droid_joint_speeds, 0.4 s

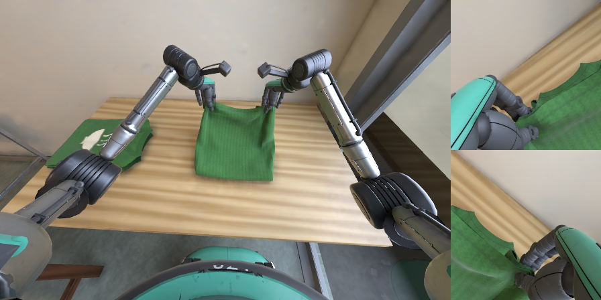R joints 50 22 -29 94 33 -87 25, 597 -122 976, -2 11 -99, 99 14 -1, 0, tips 17 42 123, 21 57 126, 5 56 126, -13 48 122, -28 50 109. L joints 55 22 -38 93 32 -85 33, 600 82 978, -1 -10 -99, -99 12 0, 0, tips 16 -37 124, 22 -53 126, 5 -53 127, -13 -47 122, -28 -49 109. Torso joints 270. Base. Head 3 46. Camera 122 4 1318, 62 4 -78, 5 -100 -1

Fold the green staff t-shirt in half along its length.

[0.21, -0.01, 0.06, 0.12, 0.06, -0.24, 0.04, 1.00, 0.000, 0.000, 0.000, 0.000, 0.000, 0.000, 0.000, 0.000, 0.000, 0.000, 0.000, 0.000, 0.000, 0.000, 0.000, 0.21, -0.02, 0.08, 0.12, 0.06, -0.24, 0.03, 1.00, 0.000, 0.000, 0.000, 0.000, 0.000, 0.000, 0.000, 0.000, 0.000, 0.000, 0.000, 0.000, 0.000, 0.000, 0.000, -0.086, 0.000, 0.000, 0.000, 0.00, 0.00]
